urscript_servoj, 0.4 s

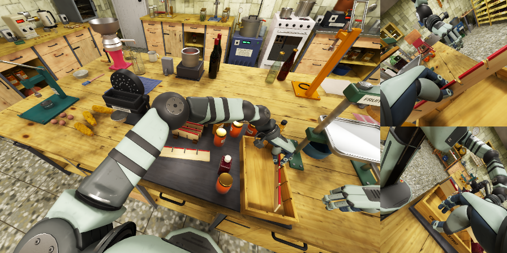R joints 137 79 52 100 84 -51 -160, 353 -350 172, -1 10 -99, -9 99 10, 28, tips 13 19 104, 20 60 105, 5 60 105, -8 34 56. L joints 108 -8 60 64 9 -41 -63, 460 -210 166, -26 -16 -95, -5 99 -16, 0, tips 12 -31 105, 20 -42 105, 5 -44 106, -8 -36 49. Torso joints 720. Base. Head 18 48. Camera 130 21 631, 63 21 -74, 31 -95 0
servoj([2.3957, 1.3851, 0.9088, 1.7511, 1.4607, -0.8827, -2.8000]) # right
rq_move(165) # right
set_thumb([0.013, 0.019, 0.104]) # right
set_index([0.020, 0.060, 0.105]) # right
set_middle([0.005, 0.060, 0.105]) # right
set_ring([-0.008, 0.034, 0.056]) # right
servoj([1.8860, -0.1387, 1.0420, 1.1166, 0.1494, -0.7230, -1.1039]) # left
rq_move(255) # left
set_thumb([0.012, -0.031, 0.105]) # left
set_index([0.020, -0.042, 0.105]) # left
set_middle([0.005, -0.044, 0.106]) # left
set_ring([-0.008, -0.036, 0.049]) # left
set_torso([0.720])
set_base([0.000, 0.000, 0.0000])
set_head([0.3155, 0.8372])

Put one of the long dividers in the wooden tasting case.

servoj([2.3962, 1.3860, 0.9097, 1.7535, 1.4601, -0.8823, -2.7974]) # right
rq_move(166) # right
set_thumb([0.013, 0.018, 0.105]) # right
set_index([0.020, 0.060, 0.106]) # right
set_middle([0.005, 0.060, 0.104]) # right
servoj([1.8296, -0.1915, 1.0227, 1.0673, 0.1465, -0.6358, -1.0824]) # left
rq_move(253) # left
set_thumb([0.015, -0.039, 0.103]) # left
set_index([0.020, -0.041, 0.104]) # left
set_middle([0.005, -0.041, 0.104]) # left
set_ring([-0.008, -0.035, 0.048]) # left
set_base([0.000, 0.000, -0.0003])
